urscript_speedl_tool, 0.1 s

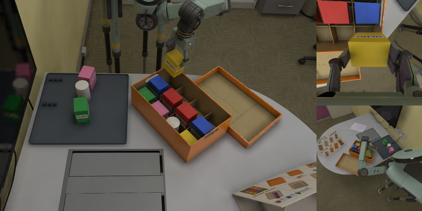R 134 854 936, -9 99 11, -63 -14 76, 76. Base. Camera 1098, 5 79 62, 100 -6 0

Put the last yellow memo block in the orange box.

speedl(in_tool([0.000, -0.021, 0.149, 0.00, 0.00, 0.00]), a=5)
rq_move(104)
set_base([0.000, 0.000, 0.00])
